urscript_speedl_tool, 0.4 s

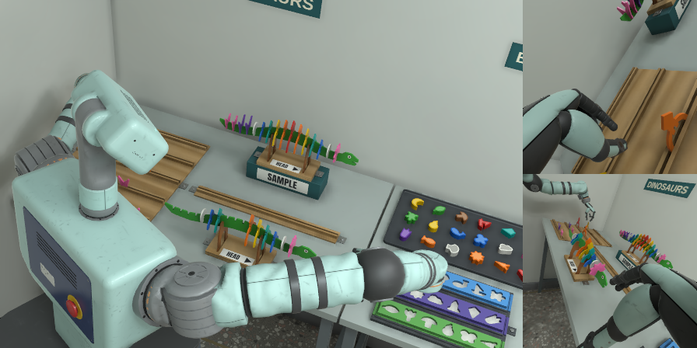R 291 1182 1043, -45 89 2, -29 -17 94, 81, tips 13 -10 103, 18 89 104, 3 90 105. L -300 1237 1622, 3 100 -1, -70 1 -72, 7, tips 12 -25 104, 13 -53 106, 6 -37 62. Base. Camera 1354, 5 65 76, 100 -7 0

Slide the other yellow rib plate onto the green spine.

speedl(in_tool([0.000, 0.000, 0.000, 0.00, 0.00, 0.00]), a=5) # right
rq_move(0) # right
set_thumb([0.000, 0.000, 0.000]) # right
set_index([0.000, 0.000, 0.000]) # right
set_middle([0.000, 0.000, 0.000]) # right
speedl(in_tool([-0.218, -0.025, 0.027, 0.00, -0.02, -0.59]), a=5) # left
rq_move(233) # left
set_thumb([0.000, 0.000, 0.000]) # left
set_index([0.000, 0.000, 0.000]) # left
set_middle([0.000, 0.000, 0.000]) # left
set_base([0.000, 0.000, 0.000])
